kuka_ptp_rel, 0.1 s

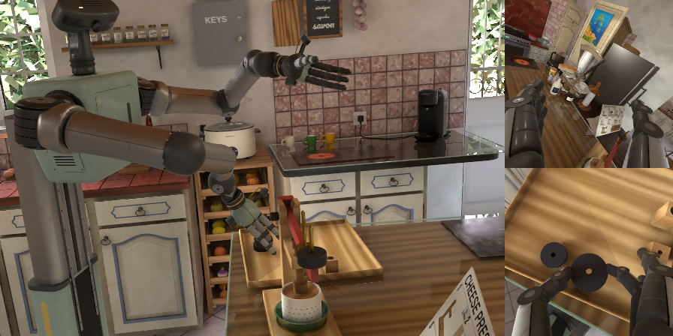R joints 79 4 -107 98 -52 -35 -142, 483 146 77, 37 33 -87, 71 -70 4, 45, tips 0 -32 144, 23 78 145, 0 31 146, -23 84 143. L joints 66 54 -41 115 -36 -24 -153, 694 149 564, 85 -51 -7, -44 -79 44, 126, tips 0 76 145, 23 -74 147, 0 -74 147, -23 -74 147. Torso joints 911. Base. Camera 846 -1233 675, -26 93 -26, 97 25 -7

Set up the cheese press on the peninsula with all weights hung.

R: PTP_REL {A1 0.70, A2 1.83, A3 0.28, A4 2.44, A5 -1.01, A6 -0.31, A7 1.39}
R: GRIP(30.5)
L: PTP_REL {A1 0.03, A2 -0.05, A3 -0.02, A4 0.01, A5 -0.03, A6 -0.05, A7 0.01}
